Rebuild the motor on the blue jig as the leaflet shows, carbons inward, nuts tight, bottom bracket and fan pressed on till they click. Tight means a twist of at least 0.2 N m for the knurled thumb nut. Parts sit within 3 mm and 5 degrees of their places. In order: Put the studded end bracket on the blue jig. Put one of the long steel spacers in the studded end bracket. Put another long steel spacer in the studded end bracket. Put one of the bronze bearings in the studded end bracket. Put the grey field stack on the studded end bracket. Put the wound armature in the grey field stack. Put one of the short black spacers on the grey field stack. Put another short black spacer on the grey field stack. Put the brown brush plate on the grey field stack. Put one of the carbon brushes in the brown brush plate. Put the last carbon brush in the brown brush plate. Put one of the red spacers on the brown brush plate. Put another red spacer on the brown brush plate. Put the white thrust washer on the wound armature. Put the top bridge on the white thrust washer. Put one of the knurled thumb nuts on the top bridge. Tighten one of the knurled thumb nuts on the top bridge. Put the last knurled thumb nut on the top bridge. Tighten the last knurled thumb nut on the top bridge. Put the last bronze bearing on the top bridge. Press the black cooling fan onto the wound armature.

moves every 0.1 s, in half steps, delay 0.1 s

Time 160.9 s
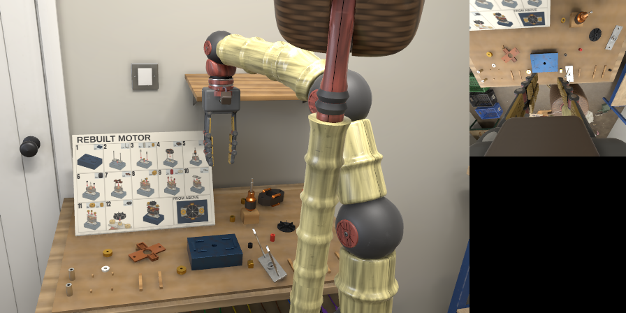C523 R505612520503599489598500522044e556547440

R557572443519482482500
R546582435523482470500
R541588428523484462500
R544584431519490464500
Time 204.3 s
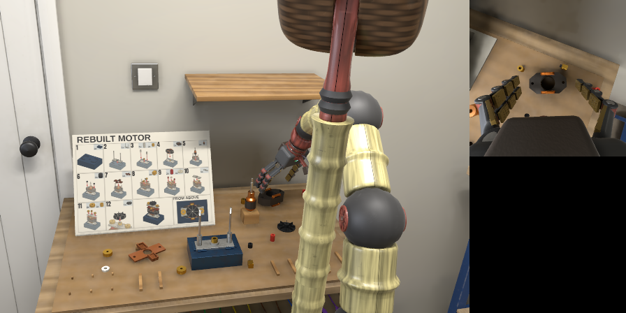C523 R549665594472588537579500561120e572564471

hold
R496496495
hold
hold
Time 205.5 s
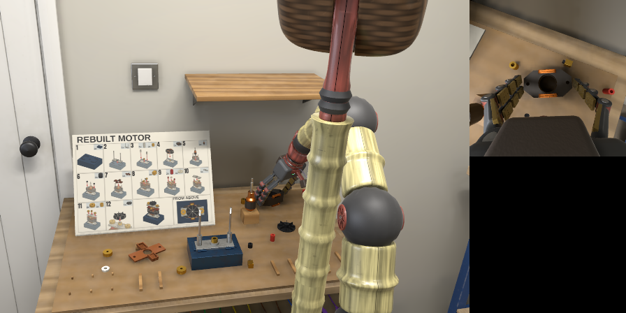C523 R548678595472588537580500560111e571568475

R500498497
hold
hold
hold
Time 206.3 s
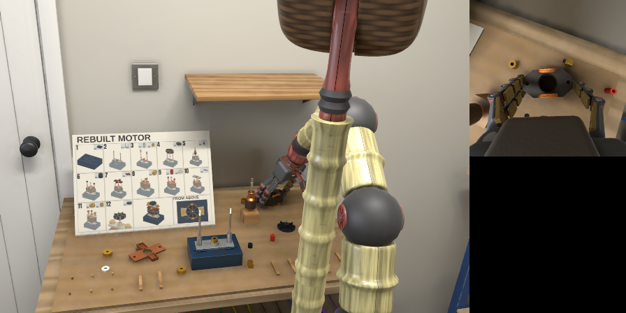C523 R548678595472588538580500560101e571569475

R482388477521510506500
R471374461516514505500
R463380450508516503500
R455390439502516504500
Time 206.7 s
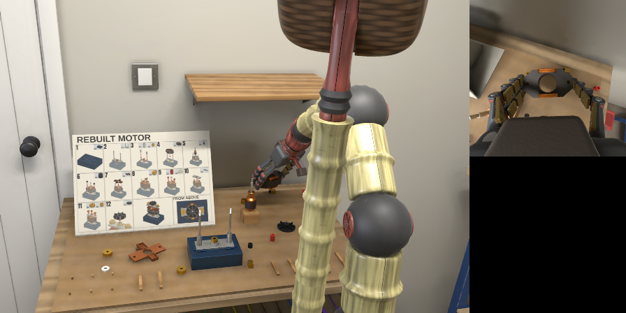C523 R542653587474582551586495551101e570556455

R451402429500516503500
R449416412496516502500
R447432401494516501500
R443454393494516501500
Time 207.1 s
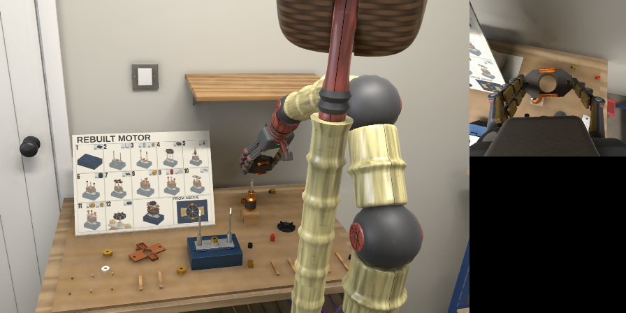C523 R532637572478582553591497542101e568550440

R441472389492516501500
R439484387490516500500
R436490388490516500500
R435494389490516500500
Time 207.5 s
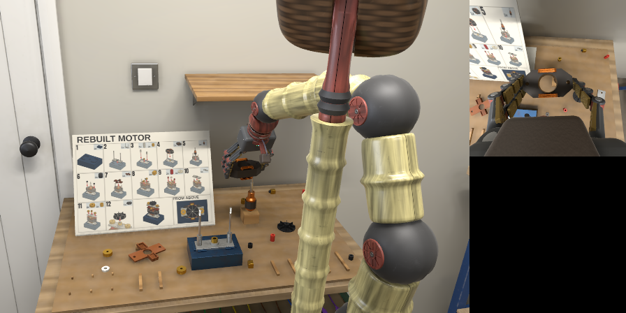C523 R517633546486585550596499528101e570545420

R435496389490514500500
R440494396491508498500
R448494406493502500500
R461494429
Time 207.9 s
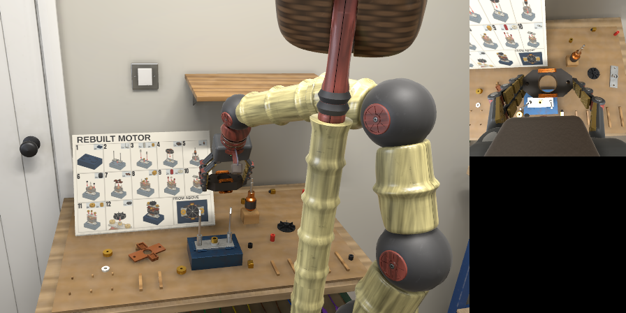C523 R504633527490588547598499521101e572545414

R475494454
R490494477
hold
R503494500
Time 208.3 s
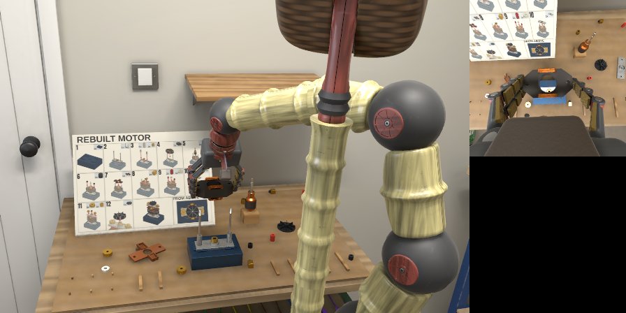C523 R499633518490588546598500522101e574545411

hold
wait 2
R504492498
R506492499
hold
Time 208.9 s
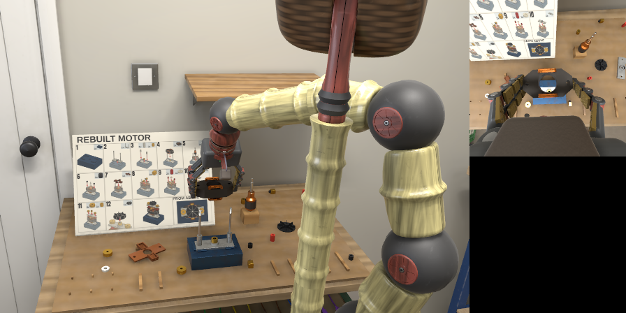C523 R499633518490588546598500522101e574545411

hold
hold
R506500489
R507510480
R510520473500502500500
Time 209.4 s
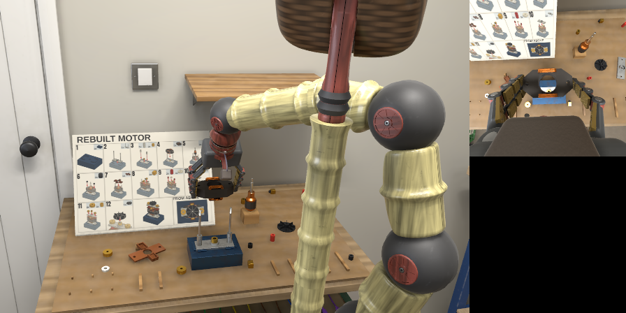C523 R499633518490588546598500522101e574545411

R510524470
R508522476498500499500
R506516485
R504512495
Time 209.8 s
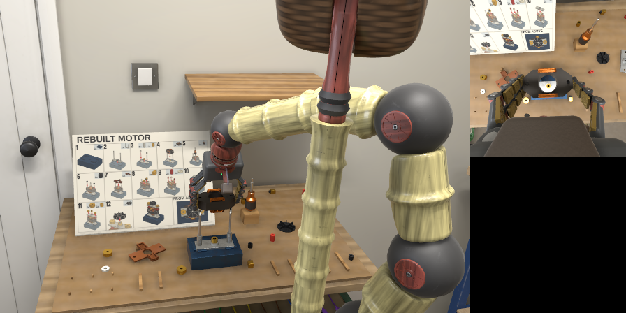C523 R501640512491589545598500521101e575546409

R502508497
R504502498
hold
hold
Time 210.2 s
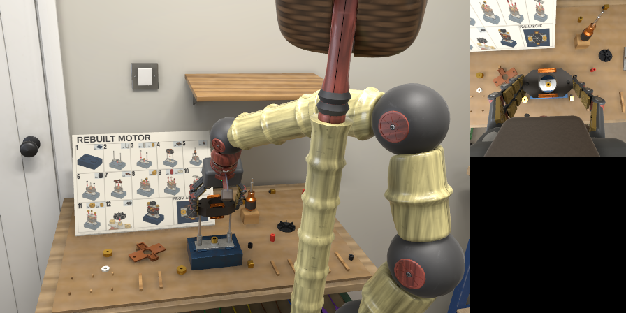C523 R501643512491589545598500521101e575546409

hold
R502508497
R502522497
R504518498
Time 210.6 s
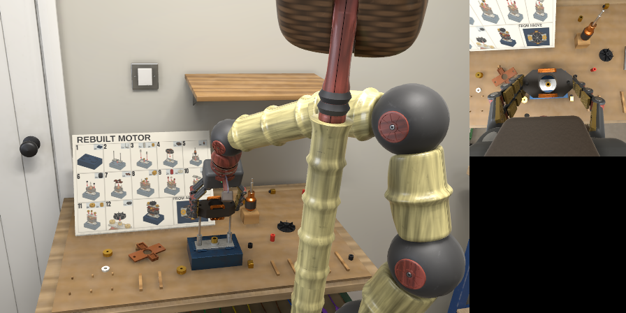C523 R501646512491589545598500521101e574546410

hold
hold
hold
R501506498
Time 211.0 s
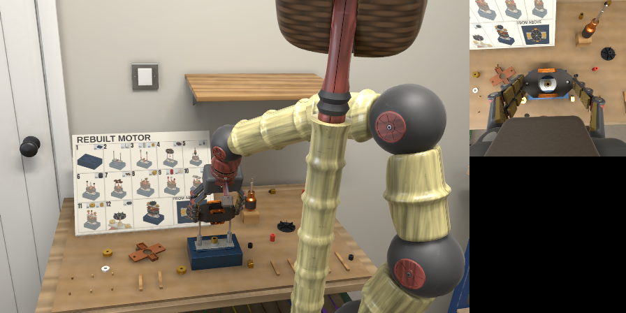C523 R501647512491589545598500521101e574546410

R501520498
R502534497
R505536496
R505536496
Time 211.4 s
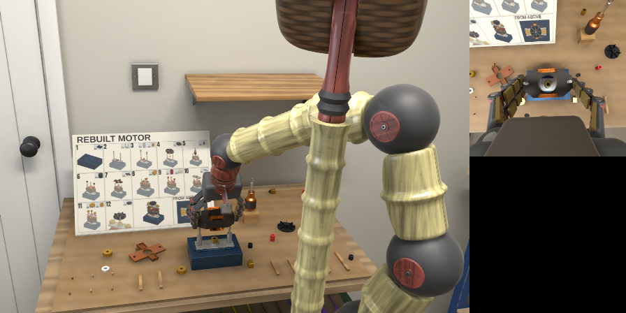C523 R501655512491589545598500521101e572547413

R504532498
R502524497
R502514497
R502502497
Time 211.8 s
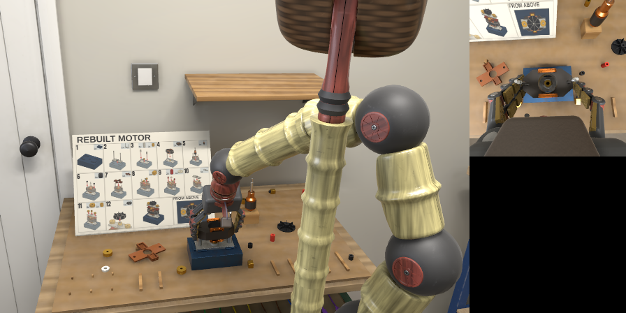C523 R501662512491589545598500521101e570548415

R505498496
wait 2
R504500498498500499510
R504496498498500499509
R504482498
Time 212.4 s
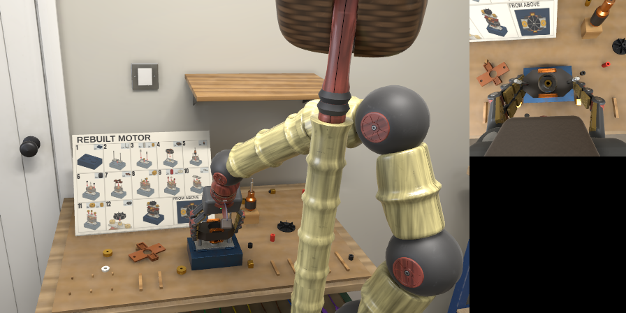C523 R501662512490589545598500521101e570548415

R504460498
R502424497
R504408498
R503414502
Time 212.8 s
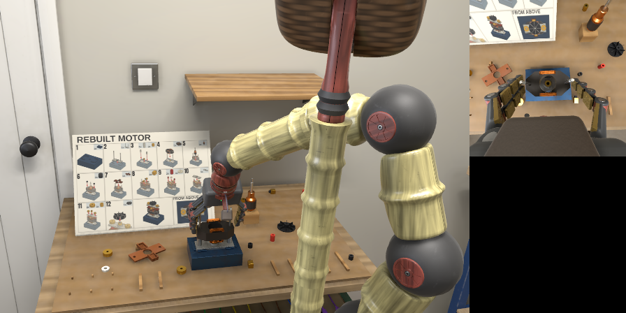C523 R501651511490589545598500521110e574546410

R504432505
R510450513
R521462526500500500460
R535472543498500499460
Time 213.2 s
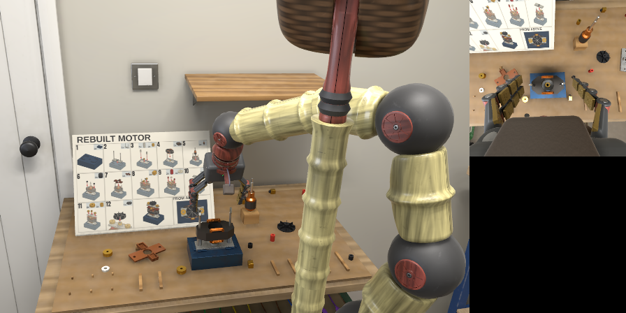C523 R502639513490589545598500521110e576545409

R547480560496500499460
R557502577491500498460
R563524587488500496460
R563546589486500495460
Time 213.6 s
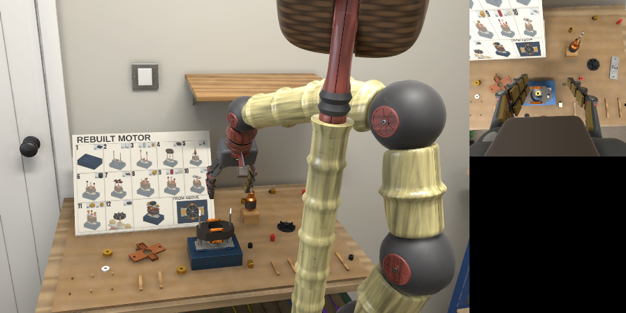C523 R513637528491591540598501522079e571545417

R563556587486500495465
R560558580488500496500
R553552569490502497500
R540540550494502498500
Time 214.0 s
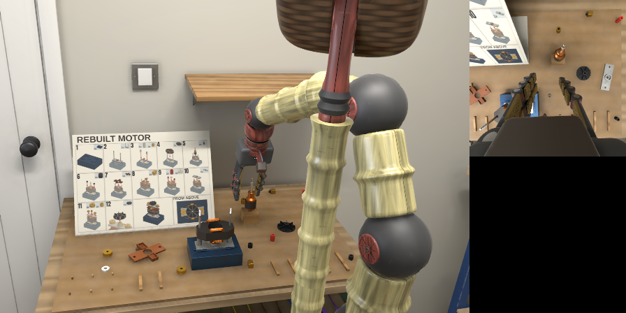C523 R524647544493595530598500522047e566547431

R526526532497500498500
R513510512
hold
R501496498
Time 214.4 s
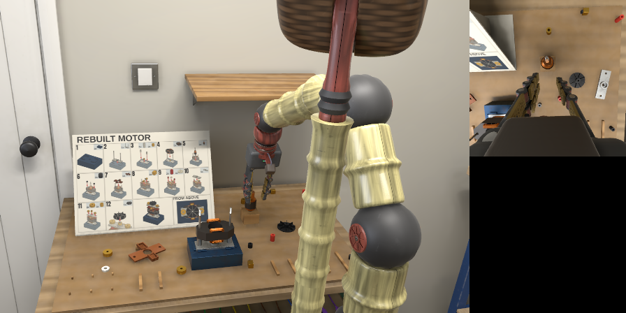C523 R530654552494596526598500522039e564550440

hold
hold
hold
hold
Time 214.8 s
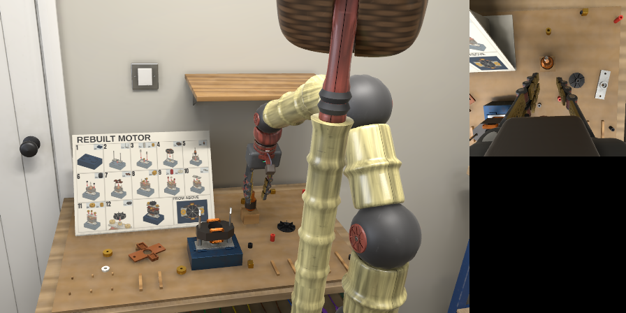C523 R530654552494596527598500522039e564550440

R501498498
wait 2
R501496498
hold
R500498507
R496504525
R493508537
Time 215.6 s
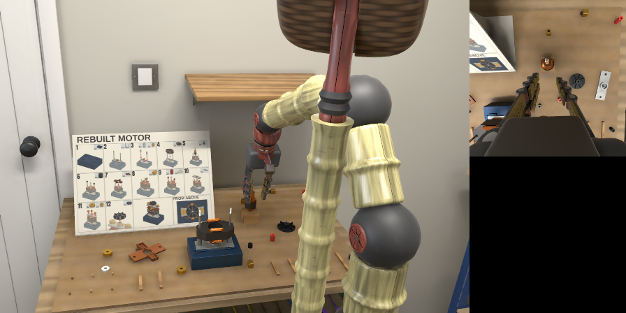C523 R530654554494596527598500522039e564550443

R493510540
R494506535
R496502529
R497500518502500501473
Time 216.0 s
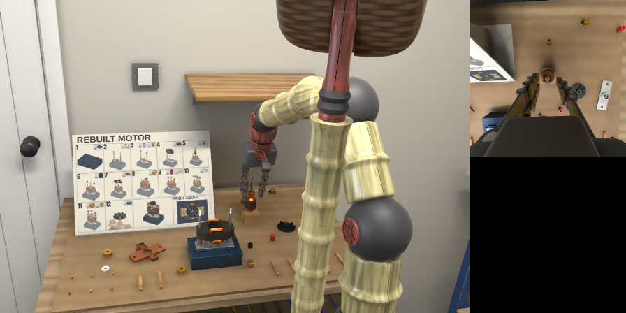C523 R528657562494596526598500522039e562553449

R500498507
hold
hold
hold
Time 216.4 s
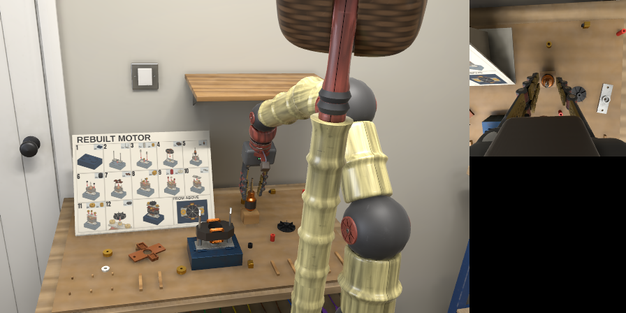C523 R528657564494596527598500522039e561554451

hold
hold
hold
hold
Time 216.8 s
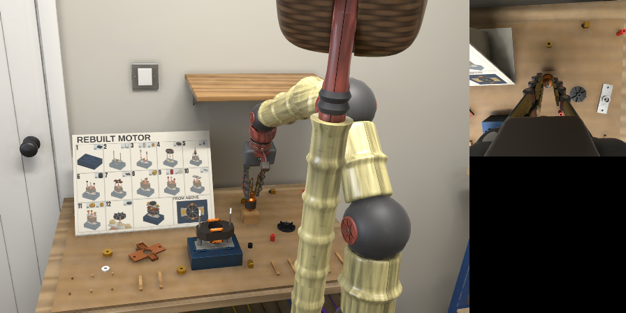C523 R528657564494596527598500522021e561554451

hold
hold
hold
R501488498
R501470498
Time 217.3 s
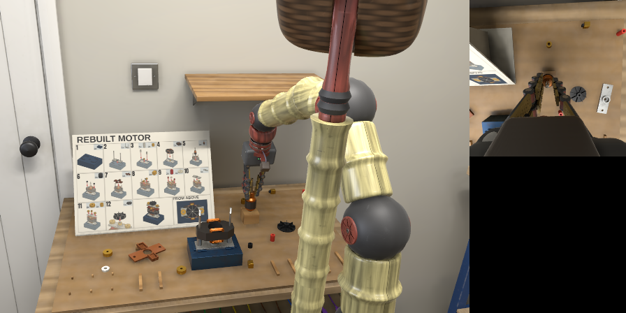C523 R528657564494596527598500522020e561554451

R501448496
R499436492
R493438480
R485450469
